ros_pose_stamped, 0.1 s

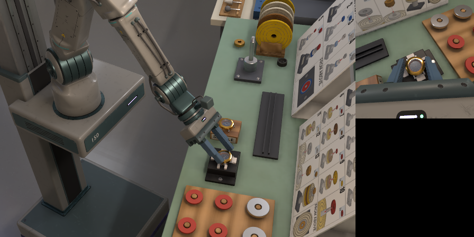R 580 -12 938, 75 -4 -66, -6 -100 -1, 43. Camera 904 -754 1823, -39 62 -69, 86 51 -2
pose: {position: {x: 0.5800, y: -0.0124, z: 0.9376}, orientation: {x: 0.912, y: -0.027, z: 0.410, w: 0.009}}
gripper: {position: 0.0428}

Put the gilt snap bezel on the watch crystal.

pose: {position: {x: 0.5801, y: -0.0126, z: 0.9375}, orientation: {x: 0.912, y: -0.027, z: 0.410, w: 0.009}}
gripper: {position: 0.0498}
